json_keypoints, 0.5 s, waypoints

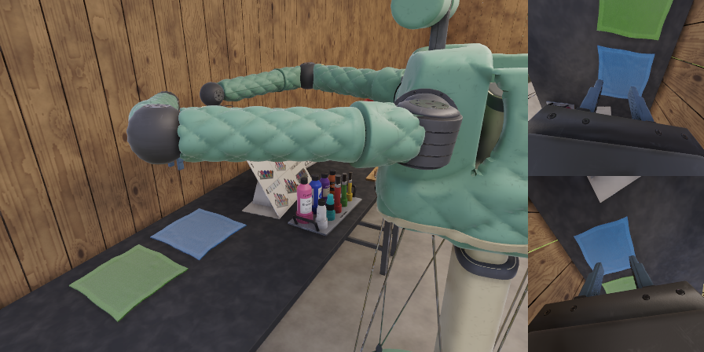R 784 -86 347, 0 0 -100, -94 33 0, 46. L 849 99 346, 0 0 -100, 94 -33 0, 46. Base. Camera 114 1034 774, 36 -85 -39, -93 -38 -5
{"right": {"points": [784.2, -86.2, 466.6, 815.4, -97.3, 346.6, 752.7, -75.4, 346.6]}, "left": {"points": [848.6, 99.1, 466.2, 879.5, 88.5, 346.1, 817.6, 110.0, 346.2]}, "base": [0.0, 0.0, 0.000]}

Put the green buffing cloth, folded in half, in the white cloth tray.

{"right": {"points": [784.1, -86.5, 466.4, 815.3, -97.6, 346.4, 752.7, -75.7, 346.5]}, "left": {"points": [848.7, 98.7, 466.3, 879.5, 88.2, 346.3, 817.6, 109.7, 346.4]}, "base": [27.4, 123.0, -0.011]}
